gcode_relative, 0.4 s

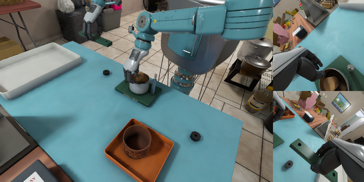R 540 -227 205, 0 0 -100, 94 34 0, 29, tips 16 24 124, 21 68 125, 4 69 125. L 497 45 122, -25 -12 -96, -91 -32 27, 14, tips 15 -32 124, 22 -61 125, 4 -61 125. Base. Camera 806 447 517, -46 -56 -69, -80 59 6

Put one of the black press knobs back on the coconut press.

T1 G91 G1 X-33.3 Y94.4 Z-4.2 A0.6 B0.3 C-0.1 S13.9
T2 G91 G1 X-14.8 Y65.2 Z47.4 A1.7 B-3.1 C0.0 S14.3
